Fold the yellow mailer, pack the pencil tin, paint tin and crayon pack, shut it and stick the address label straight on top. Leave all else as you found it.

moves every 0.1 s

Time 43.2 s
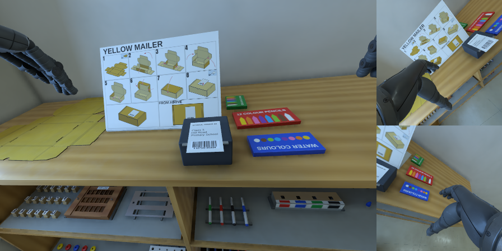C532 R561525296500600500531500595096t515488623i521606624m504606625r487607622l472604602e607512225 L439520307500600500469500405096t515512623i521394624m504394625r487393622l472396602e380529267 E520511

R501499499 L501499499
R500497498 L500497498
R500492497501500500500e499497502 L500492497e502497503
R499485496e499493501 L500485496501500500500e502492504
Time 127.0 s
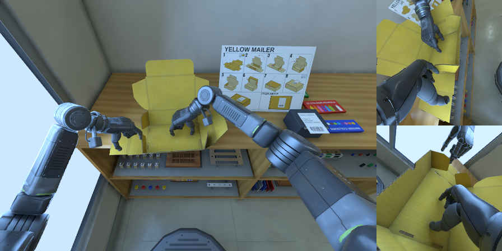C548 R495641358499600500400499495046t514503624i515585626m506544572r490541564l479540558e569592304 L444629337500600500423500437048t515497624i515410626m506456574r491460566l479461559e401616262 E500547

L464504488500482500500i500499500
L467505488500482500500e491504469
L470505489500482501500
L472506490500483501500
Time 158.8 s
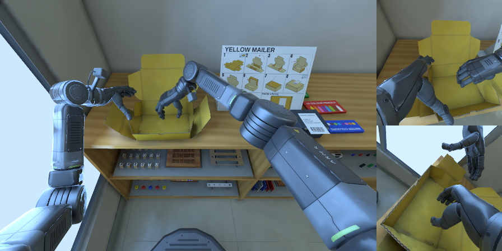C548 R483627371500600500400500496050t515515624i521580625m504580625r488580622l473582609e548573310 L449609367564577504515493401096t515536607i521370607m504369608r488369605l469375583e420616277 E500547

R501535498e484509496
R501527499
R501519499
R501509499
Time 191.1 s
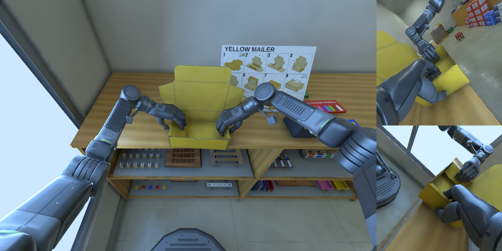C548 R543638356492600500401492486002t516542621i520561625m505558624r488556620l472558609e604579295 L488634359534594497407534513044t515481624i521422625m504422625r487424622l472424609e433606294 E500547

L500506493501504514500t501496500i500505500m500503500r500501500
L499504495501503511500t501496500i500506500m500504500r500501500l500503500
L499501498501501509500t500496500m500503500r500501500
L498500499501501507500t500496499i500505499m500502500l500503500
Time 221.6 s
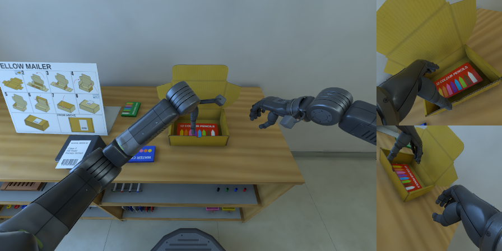C548 R566611348491599515451483586026t515526624i521567625m504568626r488568621l472570609e633562261 L504617356508600501498501400096t515512623i522395624m504393625r488393622l472399604e437603296 E500547

L445496477e448501487
L444499477499499500500
L444499477
L444500477499498501500
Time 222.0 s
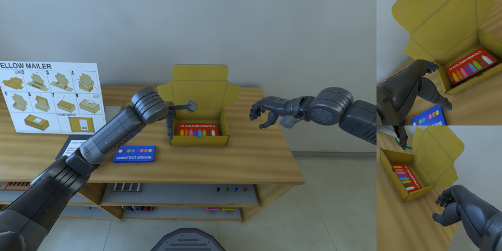C548 R566610348491599515451483586026t515526624i521567625m504568626r488568621l472570609e634562261 L483616347508600501499501400096t515512623i522395624m504393625r488393622l472399604e417604289 E500547

L443499477
L443499477
L444499477500499500500
L445500477e451486459
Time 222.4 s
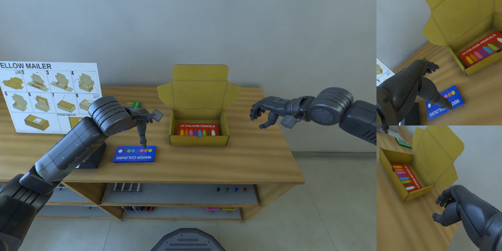C548 R566610348491599515451483586026t515526624i521567625m504568626r488568621l472570609e634562261 L461616339507600501501501400096t515512623i522395624m504393625r488393622l472399604e398604276 E500547

L454510481499499500500
L470526488499499500500
L485530494
L494519497
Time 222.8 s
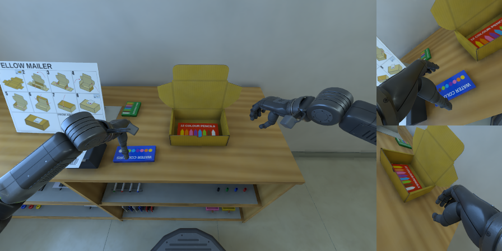C548 R566610348491599515451483586026t515526624i521567625m504568626r488568621l472570609e634562261 L448623333507600500502500400096t515512623i522395624m504394625r488393622l472399604e386601262 E500547

hold
L500500500
hold
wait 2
L500499500
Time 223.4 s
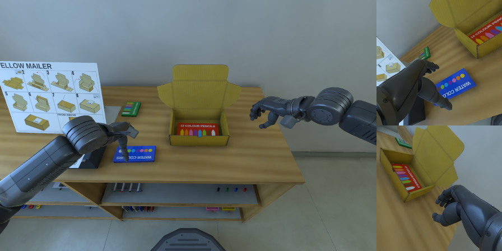C548 R566610348491599515451483586026t515526624i521567625m504568626r488568621l472570609e634562261 L448626333507600500502500400096t515512623i522395624m504394625r488393622l472399604e386601261 E500547

L500499501
hold
L500500500
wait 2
L500514499
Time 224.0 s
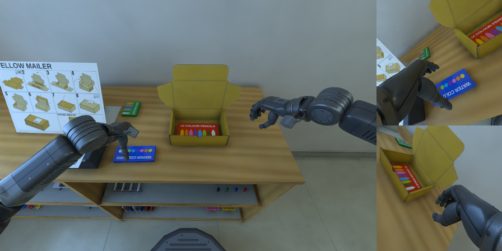C548 R566610348491599515451483586026t515526624i521567625m504568626r488568621l472570609e634562261 L448626333507600500502500400096t515512623i522395624m504394625r488393622l472399604e386602261 E500547

L500527498
L500531497
L500525499
L500520500
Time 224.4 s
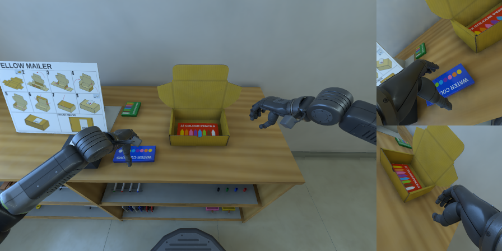C548 R566610348491599515451483586026t515526624i521567625m504568626r488568621l472570609e634562261 L448636333507600500502500400096t515512623i522395624m504394625r488393622l472399604e387605257 E500547

L500517500
L499511499
hold
hold
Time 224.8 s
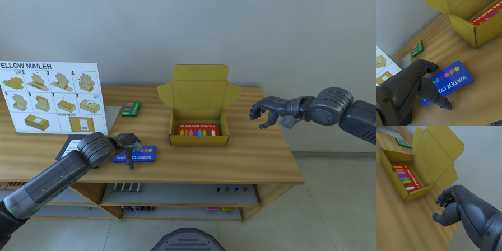C548 R566610348491599515451483586026t515526624i521567625m504568626r488568621l472570609e634562261 L448641333507600500502500400096t515512623i522395624m504394625r488393622l472399604e387606255 E500547

hold
L500500500t500498501i499503501m499503500r500503500l500503502
Lt500493501i499508501m499508500r500508500l500508504
Lt500489501i500512501m500511500r500511500l500510505
Lt500487501i500511500m500513501r500510499l500510504
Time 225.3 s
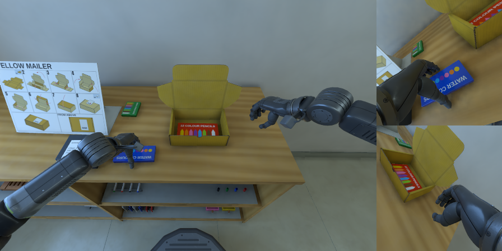C548 R566610348491599515451483586026t515526624i521567625m504568626r488568621l472570609e634562261 L448641333507600500502500400090t515506624i521404626m504399625r488401622l472406607e387606255 E500547

Li500510500m500513501r500511500l500510502
Li500511500m500513501r500511500l500506501
Lt499497498i500504500m500512500r500505500
Lt499499500i500497500m500505500r500505500
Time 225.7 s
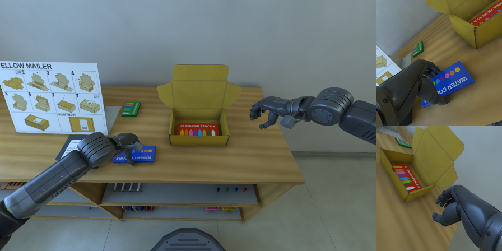C548 R566610348491599515451483586026t515526624i521567625m504568626r488568621l472570609e634562261 L448641333507600501502501400070t515497625i521414626m504411626r488413622l472415610e387606255 E500547

Lt500503500m500505500r500504500
Lt501491501i500505500m500502500r500505500l500502500
Lt501471498i500516499m500507499r500503500
Lt503454491i499524497m500512498r500506499
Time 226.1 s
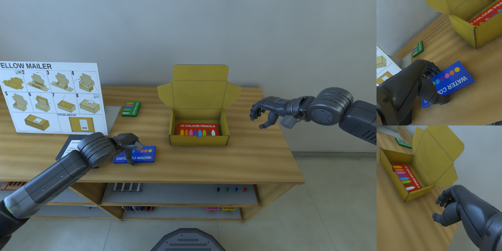C548 R566610348491599515451483586026t515526624i521567625m504568626r488568621l472570609e634562261 L448641333507600501502500400066t516495625i521415626m504414625r488415622l472417610e387606255 E500547

Lt503452488i499524496m500513497r500507499
Lt503453488i499526496m500515498
Lr501508499l500501500
Lt501454489i500527496
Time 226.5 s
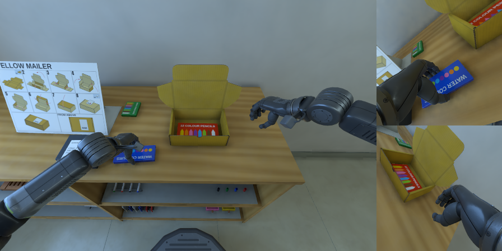C548 R566610348491599515451483586026t515526624i521567625m504568626r488568621l472570609e634562261 L448641333507600501502500400064t517493625i520414626m504415625r487415621l472418610e387606255 E500547

Lt500457490i500525496m501514498
Lt499463493i500521497m501512498r500507500
Lt498468495i500518498m501511499r500506500
Lt497472496i500516499m500509499r500505500
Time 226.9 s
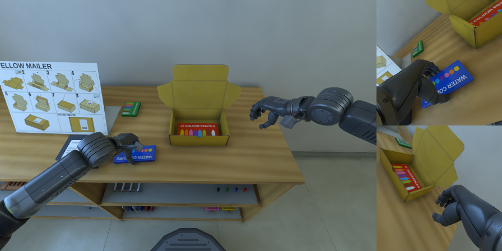C548 R566610348491599515451483586026t515526624i521567625m504568626r488568621l472570609e634562261 L448641333507600501502500400064t517494625i521415625m504415625r487415622l472418610e387606255 E500547

L499499499t497475497i500514499
L499489499i500515499
L499475500t500467495i500518498m500510499
L500459501t501458491i500523497m501513498r501507499
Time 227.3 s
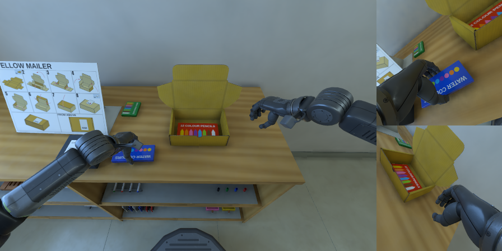C548 R566610348491599515451483586026t515526624i521567625m504568626r488568621l472570609e634562261 L448637333507600500502500400064t515494625i521415625m504415625r487415622l472418610e387605256 E500547

L502452501t502454490i500525497m501514498
L508454503
L516461507t501456490i499524497m500513498
L529475513i499523497
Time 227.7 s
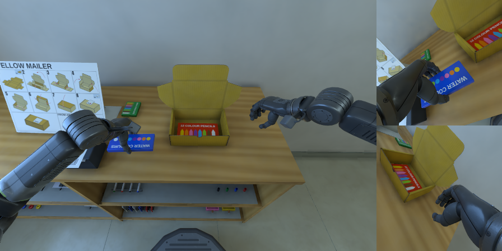C548 R566610348492599515451483586026t515526624i521567625m504568626r488568621l472570609e634562261 L451620334507600500502500400064t515494625i521416626m504415625r488415621l472418610e389602266 E500547

L540488518t501457491i499522497
L547496520500501500500t501458492i500522497m500512498e540506539
L550498521t501462493i500520497m500511498
L550499521t500465494i500518498m500510498r500506500
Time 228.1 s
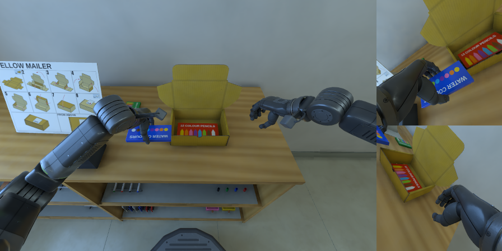C548 R566610348492599515451483586026t515526624i521567625m504568626r488568621l472570609e634562261 L468617342507600500502500400064t515494625i521415626m504415625r488415621l472418610e404604281 E500547

L550499522t500467495i500517498
L550499522501501500500t500468496m501509499
L550499522t501463494i500519498m501511499
L550498521t501462493i500520497
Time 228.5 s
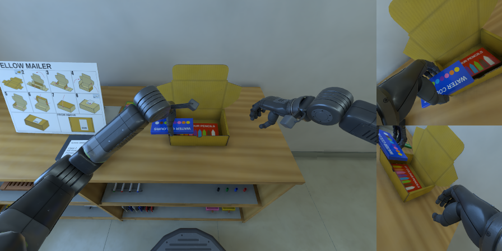C548 R566610348491599515451483586026t515526624i521567625m504568626r488568621l472570609e634562261 L489617351507600500501500400064t515494625i521415626m504415625r487415622l472418610e423604292 E500547

L549498521t501459492i499521497m500512498
L549499521501501499500r501507499e544487517
L546499520t501460492e541486514
L529499512e527490509
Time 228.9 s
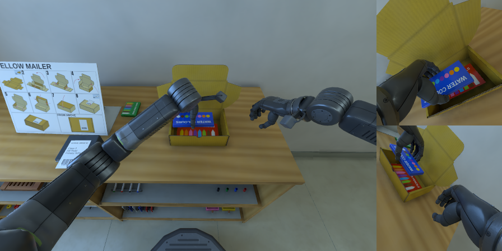C548 R566611348491599515451483586026t515526624i521567625m504568626r488568621l472570609e633562261 L509617360507600500500500400064t515494625i521415625m504415625r488415621l472418610e441599299 E500547

L511498504
hold
L498498499t501461493i500520498m500511498
hold
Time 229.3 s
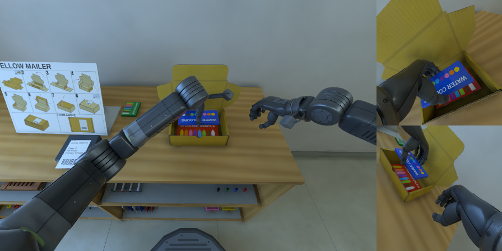C548 R566610348491599515451483586026t515526624i521567625m504568626r488568621l472570609e633562261 L512617361507600500500500400064t515494625i521415625m504415625r488415621l472418610e443599300 E500547

hold
L500518502500501500500
L500536505
L499543504
